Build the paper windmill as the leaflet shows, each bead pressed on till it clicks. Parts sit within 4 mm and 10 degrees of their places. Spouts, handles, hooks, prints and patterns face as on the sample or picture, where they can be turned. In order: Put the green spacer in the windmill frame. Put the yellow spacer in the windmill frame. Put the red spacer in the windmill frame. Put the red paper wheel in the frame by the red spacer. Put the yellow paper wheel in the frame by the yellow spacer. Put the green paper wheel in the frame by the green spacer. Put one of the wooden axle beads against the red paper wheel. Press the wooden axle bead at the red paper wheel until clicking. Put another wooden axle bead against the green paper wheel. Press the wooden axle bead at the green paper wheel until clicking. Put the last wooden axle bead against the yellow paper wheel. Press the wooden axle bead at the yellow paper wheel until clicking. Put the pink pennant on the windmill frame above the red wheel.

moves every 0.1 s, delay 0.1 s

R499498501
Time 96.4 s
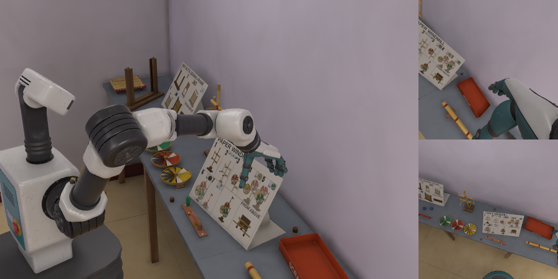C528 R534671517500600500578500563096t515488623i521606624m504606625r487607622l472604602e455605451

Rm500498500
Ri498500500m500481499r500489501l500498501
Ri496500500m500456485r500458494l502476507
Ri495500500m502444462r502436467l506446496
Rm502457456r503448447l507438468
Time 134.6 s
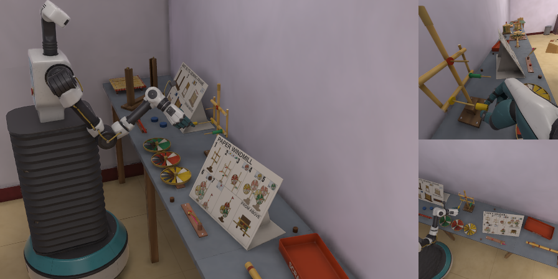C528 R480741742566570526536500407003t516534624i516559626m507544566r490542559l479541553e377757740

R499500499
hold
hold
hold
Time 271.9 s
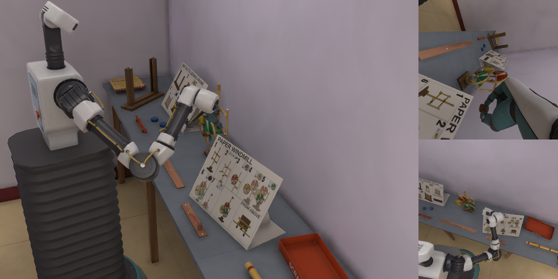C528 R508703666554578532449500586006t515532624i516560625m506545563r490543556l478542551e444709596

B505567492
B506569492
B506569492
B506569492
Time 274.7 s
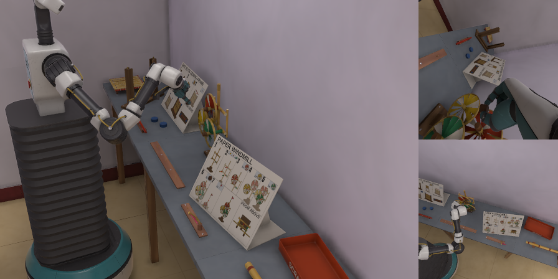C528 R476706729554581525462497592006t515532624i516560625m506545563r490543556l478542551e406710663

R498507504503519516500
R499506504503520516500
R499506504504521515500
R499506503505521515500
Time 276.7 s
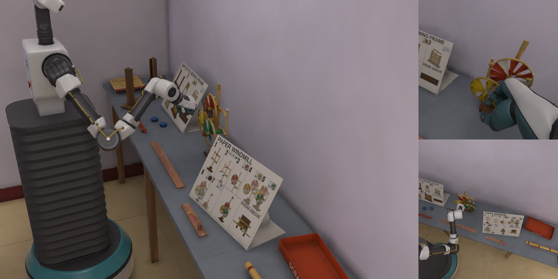C528 R474724733489591539593495537006t517532624i516560625m506545563r490543556l478542551e397726674

R498508501509522512500
R498508501509522511500t500512496
R498508502509522511500
R498508502509522510500
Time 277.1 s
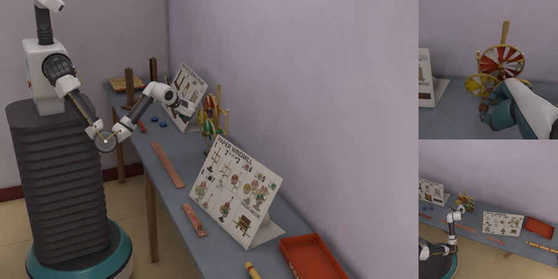C528 R473728734489584554599508508006t517532624i516560625m506545563r490543556l478542551e393729676

R498508502509522510500
R498508502509522510500
R498507503509522510500
R498508503509523509500
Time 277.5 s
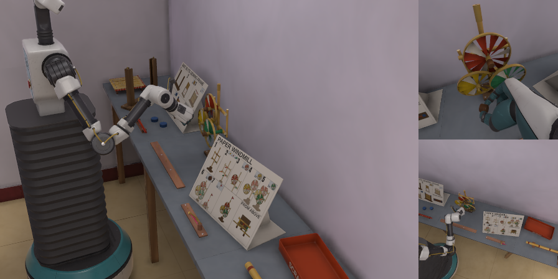C528 R473731735496574567595523479006t516532624i516560625m506545563r490543556l478542551e389733679

R498508503510523508500
R498508503510523508500
R499508503510523508500
R499508503510523508500t500511497
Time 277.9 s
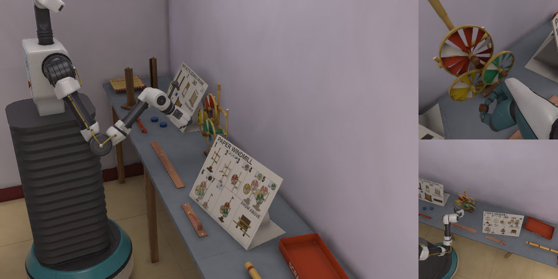C528 R474734736511565575581539455006t516532624i516560625m506545563r490543556l478542551e384738686

R500508504510523507500
R500507505510523506500
R500507505510523506500
R501506505510523506500
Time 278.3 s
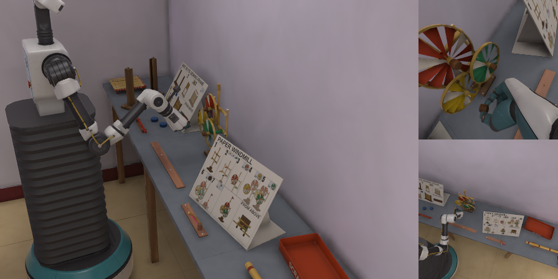C528 R475738737530556578559554439006t516532624i516560625m506545563r490543556l478542551e379741695

R503506506510523506500
R506505507509521505500
R509504508508519504500
R513501508506513502500
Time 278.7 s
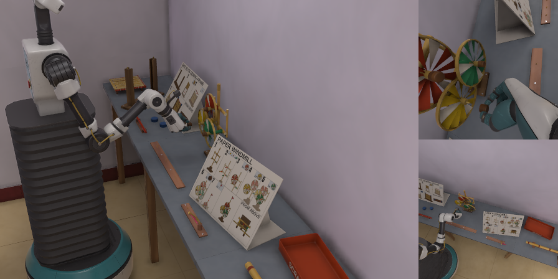C528 R477741739549548572533566433006t516532624i516560625m506545563r490543556l478542551e377742706

R514500508
R510499505501502500500
hold
hold
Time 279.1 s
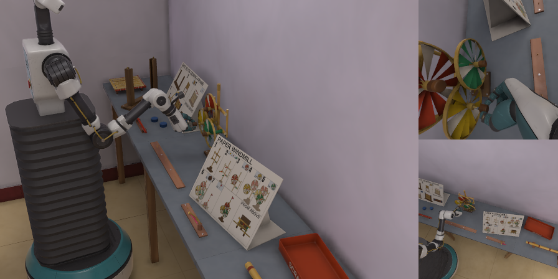C528 R483742742557545569524571433006t516532624i516560625m506545563r490543556l478542551e380741711

hold
hold
R499498501
R500498502500499498500
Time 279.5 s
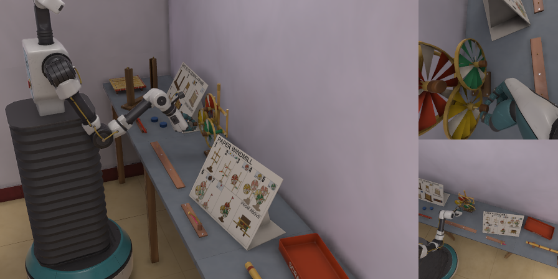C528 R483741742557545569524571434006t516532624i516560625m506545563r490543556l478542551e380741712

R502498502501499496500
R503499502
R504499502
R504498503
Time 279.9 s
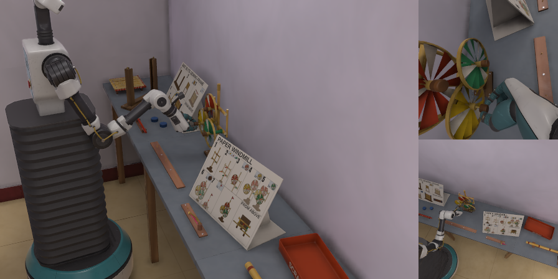C528 R484741742558543569527571434006t516532624i516560625m506545563r490543556l478542551e379741711

R504498503
R504498503t499511497i502489496
R503498503
R502498502
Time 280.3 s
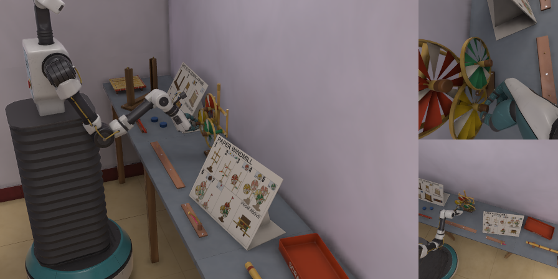C528 R486741743558543569527571434006t515532624i516560625m506545563r490543556l478542551e381740712

hold
hold
Rt502512497
hold
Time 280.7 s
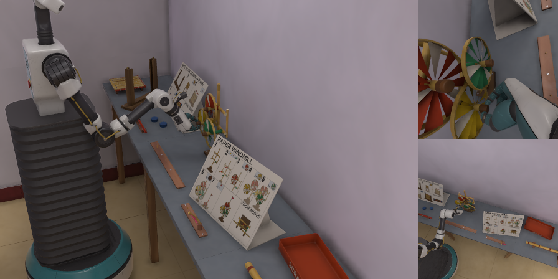C528 R487741743558543569526571434006t514532624i516560625m506545563r490543556l478542551e381740713

Rt501506498i501494498
Rt499500500i500499500
Rt500497500i500502500
Rt500496500i500504500
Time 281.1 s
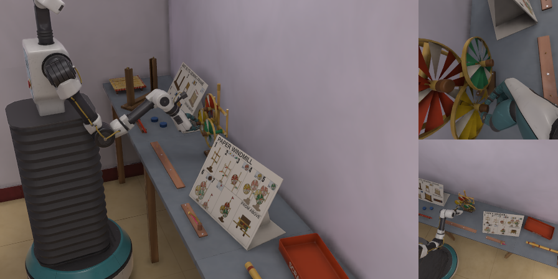C528 R487741743558543569527571434007t514531624i516561625m506545563r490543556l478542551e381740713

Rt500496500
hold
Ri499502500m500499505r500499502l500500502
Rt501499500i499502500m500499506r500498506l501498505
R497498499m500500506r500499505l501497505
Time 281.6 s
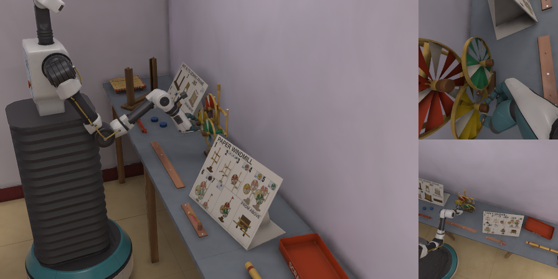C528 R487741743558543569527571434013t514527624i516565625m506544564r490543556l478542551e381740713

R493498498i500501500m500500504r500497505l501498505
R491499497t501505500i500496500m500500506r500499506l500499505
R490499497
R492497499
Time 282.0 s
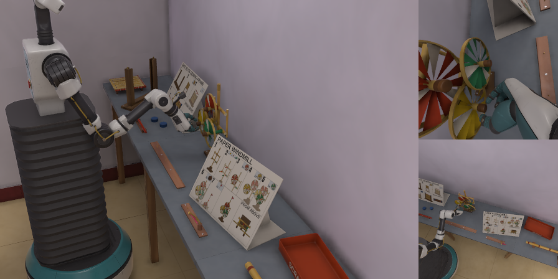C528 R485741743558543569527571434013t515527624i515567625m507543571r490540563l479539558e380741712

R494495501t500504500i500496500
R497495503t500503500i501496500
R498494503t500503500i501496500
R498495503t500504500i501496500
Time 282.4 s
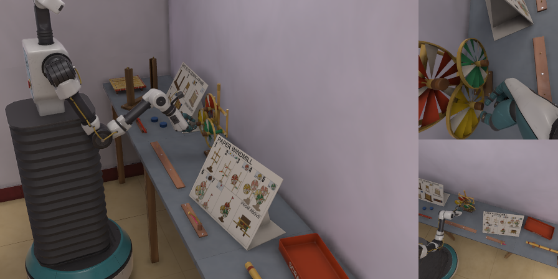C528 R483741743558543569527571434005t515533624i515561625m507544574r490540566l478539560e379741712

R498495502t500501500i500499500
R500497502t500505498i500494498m500500499r500500498l500500498
R502498503t500501500i500498500m499500500r500500499l500500499
R503499503t500506498i501494498m500500499r500500499l501500499
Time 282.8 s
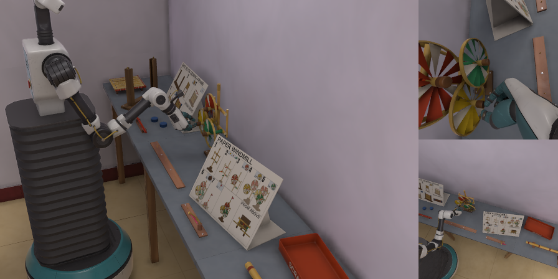C528 R483739743558543569527571434000t515536624i516558625m507544574r490540566l478539560e379741713

R505498504t500509497i501492497m500500497r500500497l501500497
R507498505t501510497i502491497
R508498507m500500497r500500497
R509498508t500498501i500499500m500500497r500500497l501501498
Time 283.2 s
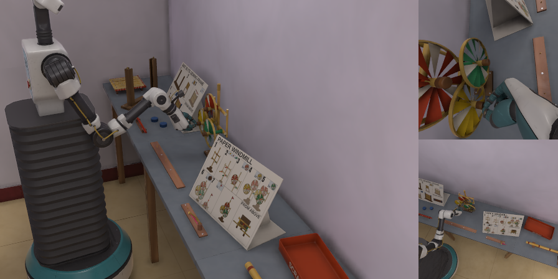C528 R484740743558543569526570434000t515542622i517554624m506544571r490540563l479539557e380740714

R511498509i500501501m500500497l500500498
Rm500500497r500501498l500501498
R512498509
Rt501505499i501496499
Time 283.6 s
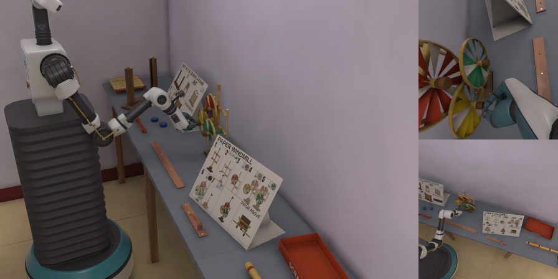C528 R484740743558544569525570434000t515540623i517553624m506544568r490540560l479540554e381740714

R511497510t501509497i501492497m500500499r499501499
Rt501506498i501496498m500500497r499501497l500501498
Rt500499500i500501501r500501498
Rt500499500m500500499r500501499l500500499
R510496510m500500502r500500501l500499501
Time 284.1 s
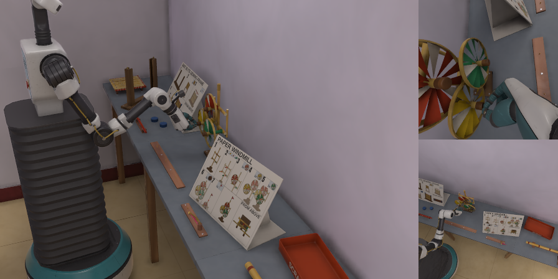C528 R484740743558545568525570433000t515541623i517552623m507544565r490542558l478541552e381740714

R505496506t500501500r500500502l500499502
R497496501t500503499i500499499m500500502
R488498491500499498500t500499500i500501500m500500502r500500502l501500502
R480501479498499499500t500491501i499508500m500500502r500500502l501499504
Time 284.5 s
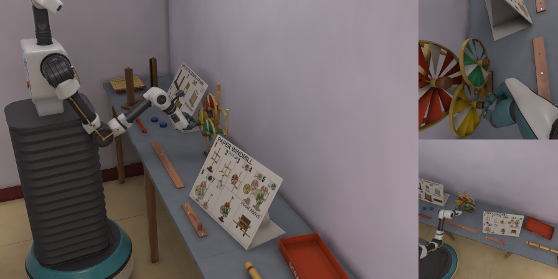C528 R483740743558543569526570434000t515540623i516555625m507544567r490542559l478540554e380740714

R480506461491498499500t500486501i499513501m500500502
R485510450484497498500i499512501m500500502r500498504l500500503
R492512447479496497500m500500502r500498504l500500502
R498512451476496497500m500500502l500500502
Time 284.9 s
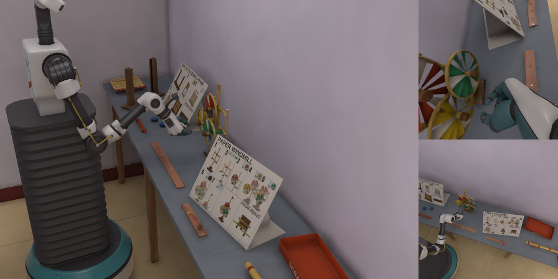C528 R477743730557550565529562427011t515529624i516565625m507544569r490541562l479540558e374743700

R501511454474495497500m500500502r500500502
R501511455474495498500m500500502
R501510454474494498500m499500502
R501508455475494497500m499500502
